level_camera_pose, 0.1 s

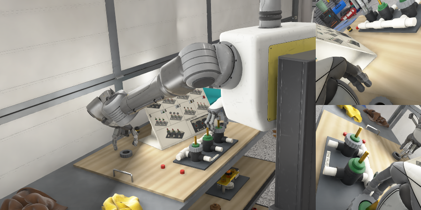R 247 647 1613, 0 100 -1, -92 0 -38, 53, tips 13 16 134, 27 84 135, 7 85 135, -12 47 60. L -202 677 1544, 0 100 0, -88 0 -48, 77, tips 11 -4 134, 26 -97 136, 6 -97 135, -11 -43 71. Base. Camera 741, -2 30 95, 100 7 0
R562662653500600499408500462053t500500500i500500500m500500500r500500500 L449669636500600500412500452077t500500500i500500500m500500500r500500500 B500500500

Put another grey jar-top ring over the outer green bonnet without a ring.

R562662654500600500408500461053t500499500i500501500m500501500 L450669636t500499500
